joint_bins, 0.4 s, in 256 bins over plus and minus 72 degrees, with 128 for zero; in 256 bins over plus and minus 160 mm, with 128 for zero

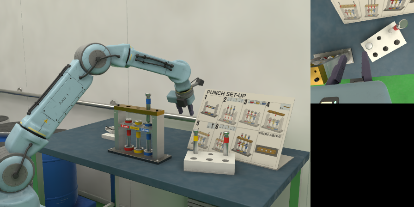R joints 21 35 -5 71 7 57 129, 692 -236 215, 49 2 -87, 1 -100 -2, 38. Torso joints 377. Base. Camera -463 -901 497, 80 58 -18, 59 -81 0

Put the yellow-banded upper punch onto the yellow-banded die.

131 134 127 125 131 124 128 136 128 128 128 128
